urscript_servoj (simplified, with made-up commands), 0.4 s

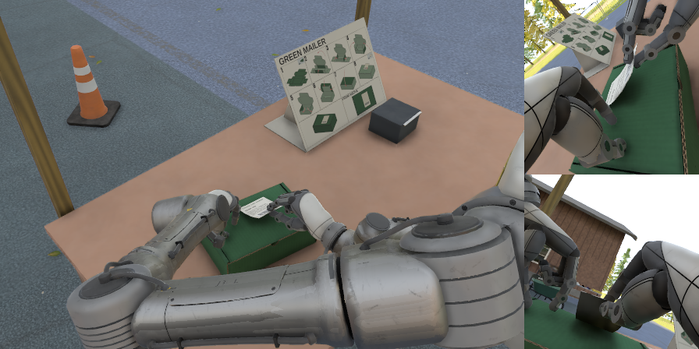R joints 4 11 -49 108 104 51 -92, 558 16 134, 84 14 -52, 54 -12 84, 0, tips 18 45 133, 18 57 135, 7 49 68, -11 46 60. L joints 54 50 -79 98 92 -20 -30, 614 104 98, 7 -23 -97, -30 92 -24, 12, tips 15 -31 134, 17 -70 136, 7 -47 81, -11 -43 72. Torso joints 841. Base. Camera 24 559 938, 54 -51 -67, -69 -73 0
right: servoj([0.0755, 0.1961, -0.8615, 1.8920, 1.8200, 0.8827, -1.6003])
right: rq_move(255)
right: set_thumb([0.018, 0.045, 0.133])
right: set_index([0.018, 0.057, 0.135])
right: set_middle([0.007, 0.049, 0.068])
right: set_ring([-0.011, 0.046, 0.060])
left: servoj([0.9376, 0.8809, -1.3834, 1.7074, 1.5999, -0.3570, -0.5268])
left: rq_move(226)
left: set_thumb([0.015, -0.031, 0.134])
left: set_index([0.017, -0.070, 0.136])
left: set_middle([0.007, -0.047, 0.081])
left: set_ring([-0.011, -0.043, 0.072])
set_torso([0.841])
set_base([0.000, 0.000, 0.0000])

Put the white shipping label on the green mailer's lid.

right: servoj([0.0583, 0.1862, -0.8846, 1.8415, 1.7519, 0.8858, -1.5298])
right: set_thumb([0.018, 0.044, 0.133])
right: set_index([0.018, 0.058, 0.135])
right: set_middle([0.007, 0.048, 0.068])
left: servoj([0.9252, 0.8749, -1.3780, 1.6964, 1.6196, -0.3549, -0.5582])
left: rq_move(184)
left: set_thumb([0.012, -0.015, 0.136])
left: set_index([0.016, -0.073, 0.136])
left: set_middle([0.006, -0.047, 0.081])
set_base([0.000, 0.000, 0.0003])
